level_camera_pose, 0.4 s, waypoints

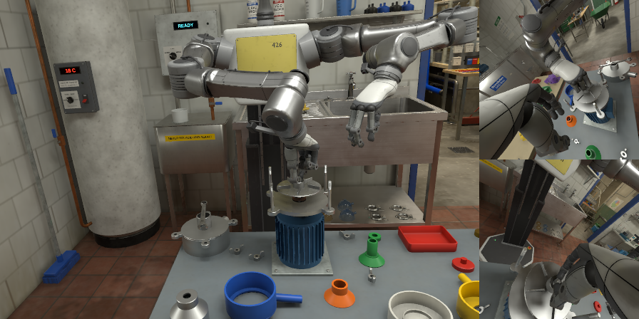R 131 359 851, 0 100 -1, 57 0 82, 0, tips 18 39 121, 19 63 123, 7 48 68, -11 47 60. L 296 260 858, 0 100 0, 77 0 64, 40, tips 14 -23 134, 26 -78 135, 7 -79 135, -11 -43 71. Base. Camera 602, -2 32 95, 100 7 0
R533590463500600499557500582000t500500500i500500500m500500500r500500500 L574565464500600500577500564040t500500500i500500500m500500500r500500500 B500500500

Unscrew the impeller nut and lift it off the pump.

R533590463499600501520500598000t501508498i501492496m500501500 L574565464500600500577500563039t500501500m500499500
